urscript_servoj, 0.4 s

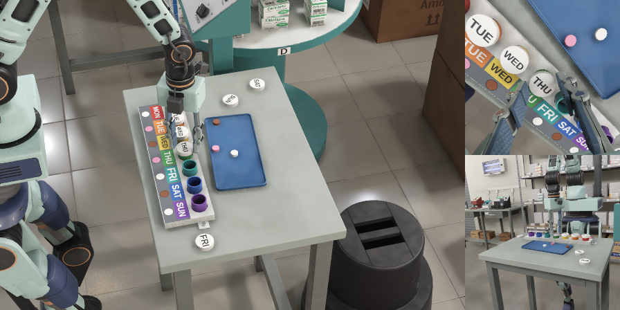R joints 2 29 2 125 -3 26 -57, 415 -5 62, -1 -1 -100, 86 -51 0, 46. Torso joints 421. Camera 226 -1313 1329, 16 69 -71, 97 -24 -1
servoj([0.0352, 0.5095, 0.0312, 2.1884, -0.0524, 0.4515, -0.9954])
rq_move(170)
set_torso([0.421])

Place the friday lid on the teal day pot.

servoj([0.1862, 0.4572, 0.0398, 2.1814, -0.0543, 0.5080, -1.1374])
rq_move(157)
